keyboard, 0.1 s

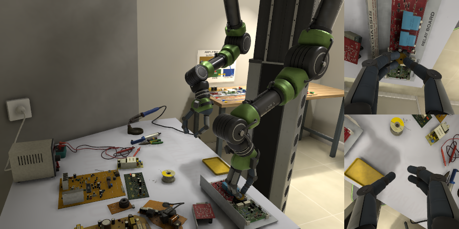R 90 408 1006, -34 91 -23, -88 -23 42, 25, tips 0 -22 145, 12 21 146, -12 21 147. L 228 486 714, -1 100 1, 90 1 44, 7, tips 0 12 144, 12 -12 146, -12 -13 146. Base. Camera 543, 1 31 95, 100 -2 0

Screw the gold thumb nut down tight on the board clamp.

L> z40 thumb 0 4 1 index 0 -4 1 middle 0 -4 1
